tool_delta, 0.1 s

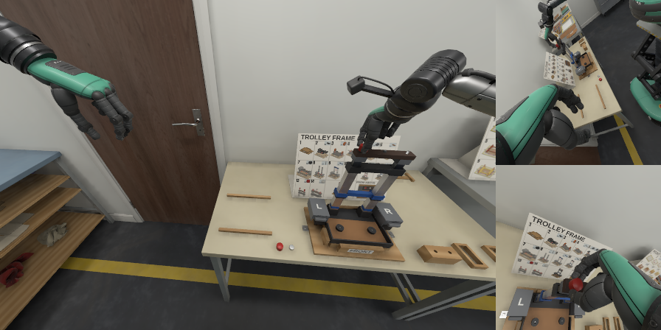R 331 251 404, -1 100 1, 44 0 90, 20, tips 14 29 124, 24 62 125, 6 65 125, -9 40 63, -21 39 57. L -300 163 319, 0 100 0, -100 0 -8, 38, tips 15 -20 125, 24 -73 125, 7 -74 126, -10 -40 66, -21 -39 60. Base. Head 5 35. Camera 1373, 0 62 78, 100 1 0

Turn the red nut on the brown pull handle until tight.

R499500500501499445504t500498500i500503500m500502499r500500500l500500500 L501499499t500501500r500500499l500500500 B500500500
